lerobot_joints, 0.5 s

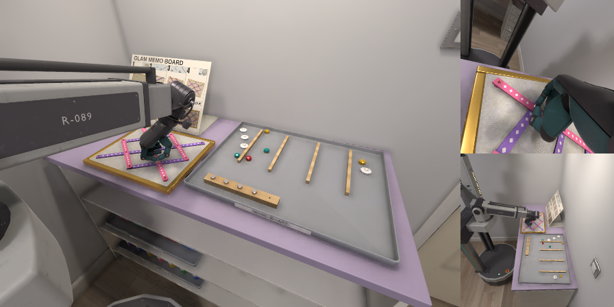R joints -10 75 76 25 -103 -139, 475 146 30, 0 1 -100, -85 52 0, 0, tips 17 39 103, 19 56 103, 7 37 86, -9 31 78, -19 33 70. Torso joints 674. Base. Camera 124 -349 458, 69 42 -58, 51 -86 -1
{"j1.pos": -10.5, "j2.pos": 75.0, "j3.pos": 75.7, "j4.pos": 24.9, "j5.pos": -102.8, "j6.pos": -138.7, "grip.pos": 0, "thumb_x.pos": 17.5, "thumb_y.pos": 38.9, "thumb_z.pos": 103.2, "index_x.pos": 19.3, "index_y.pos": 56.2, "index_z.pos": 102.8, "middle_x.pos": 6.6, "middle_y.pos": 36.7, "middle_z.pos": 86.4, "ring_x.pos": -8.9, "ring_y.pos": 31.4, "ring_z.pos": 78.1, "little_x.pos": -18.5, "little_y.pos": 32.6, "little_z.pos": 69.9, "t1.pos": 673.5, "forward.pos": 0.0, "left.pos": 0.0, "turn_left.pos": 0.0}

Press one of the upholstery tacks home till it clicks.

{"j1.pos": -10.5, "j2.pos": 74.0, "j3.pos": 79.1, "j4.pos": 24.8, "j5.pos": -101.9, "j6.pos": -139.2, "grip.pos": 0, "thumb_x.pos": 17.0, "thumb_y.pos": 38.7, "thumb_z.pos": 103.9, "index_x.pos": 19.3, "index_y.pos": 56.9, "index_z.pos": 103.7, "middle_x.pos": 6.5, "middle_y.pos": 36.0, "middle_z.pos": 86.7, "ring_x.pos": -9.1, "ring_y.pos": 31.2, "ring_z.pos": 77.6, "little_x.pos": -18.1, "little_y.pos": 32.1, "little_z.pos": 70.5, "t1.pos": 673.1, "forward.pos": 0.2, "left.pos": 0.0, "turn_left.pos": 0.0}
